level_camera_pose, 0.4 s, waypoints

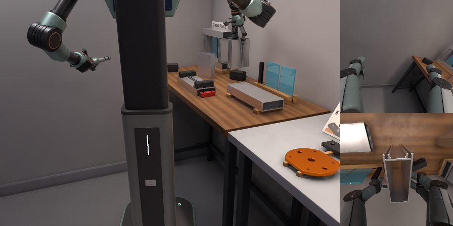R 385 240 1669, 17 98 6, -32 0 95, 46, tips 0 -32 144, 12 32 146, -12 32 146. L -428 329 1638, 2 20 98, 94 -34 5, 126, tips 0 75 145, 12 -74 147, -12 -74 147. Base. Camera 1386, -1 37 93, 100 4 0
R596560667517598506468500595046t500500500i500500500m500500500 L393582660502520598594466505126t500500500i500500500m500500500 B500500500

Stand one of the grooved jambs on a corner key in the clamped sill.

R597560667517598506468500595031t500530489i500475493m500476493 L394582659502520598594466505126 B511531499
